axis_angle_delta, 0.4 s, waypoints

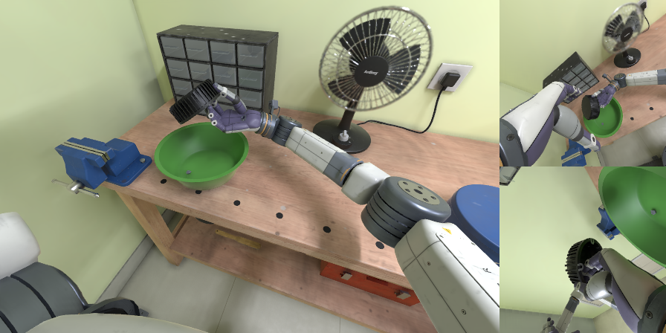R 537 263 1134, -30 43 85, -21 84 -50, 2, tips 16 35 124, 22 53 125, 5 51 123, -12 53 122, -28 58 109. L 392 233 1339, 0 0 -100, -100 0 0, 96, tips 15 12 123, 21 -106 124, 4 -106 125, -13 -107 122, -28 -104 102. Camera 127 27 1343, 67 23 -70, 33 -94 0

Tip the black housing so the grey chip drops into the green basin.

right position: -0.1 0.0 0.5; rotation: 1.00 0.04 0.08 0.3; gripper: 0.0; thumb: -0.3 3.0 -1.4; index: -0.2 -1.4 -0.6; middle: 0.0 -0.5 -0.2; ring: 0.1 -0.5 -0.2; little: 0.1 -0.1 0.0
left position: 0.0 0.0 0.0
